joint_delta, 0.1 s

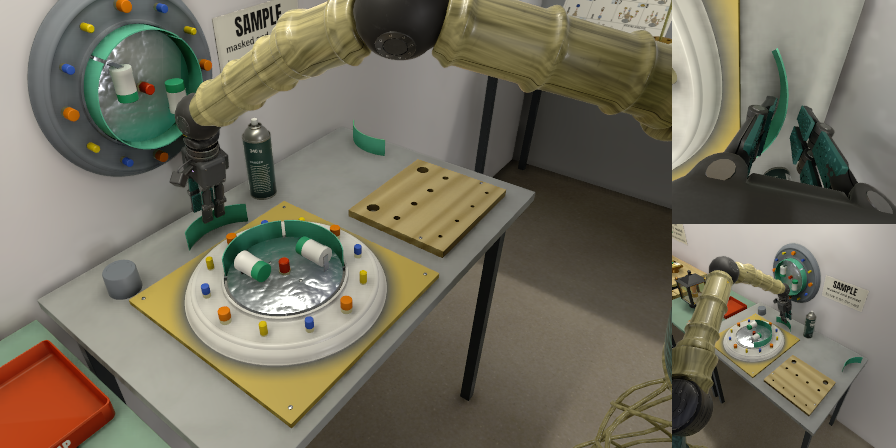R joints 111 -6 -33 66 38 -45 101, 959 -426 47, 14 -14 -98, 72 -66 20, 30. Torso joints 629. Base. Camera 577 495 691, 9 -80 -59, -100 -9 -3

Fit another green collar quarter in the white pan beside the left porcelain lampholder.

R490504504498502512498500 B500500500
